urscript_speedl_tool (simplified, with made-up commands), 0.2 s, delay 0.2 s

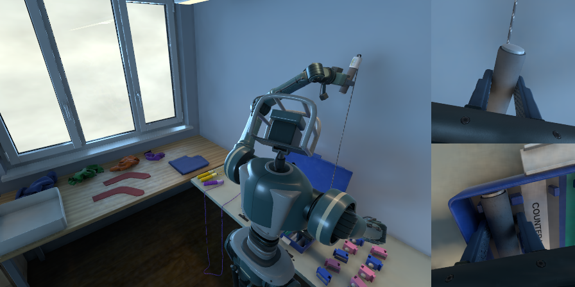R 473 1047 863, 0 100 1, -61 -1 79, 39. L 583 189 991, 89 27 37, -39 1 92, 30. Base. Camera 1064, -1 44 90, 100 1 0

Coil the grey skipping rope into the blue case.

right: speedl(in_tool([0.000, 0.002, -0.076, 0.00, 0.00, 0.00]), a=5)
right: rq_move(164)
left: speedl(in_tool([0.123, -0.001, 0.020, 0.00, 0.21, 0.00]), a=5)
left: rq_move(254)
set_base([0.000, 0.000, 0.00])
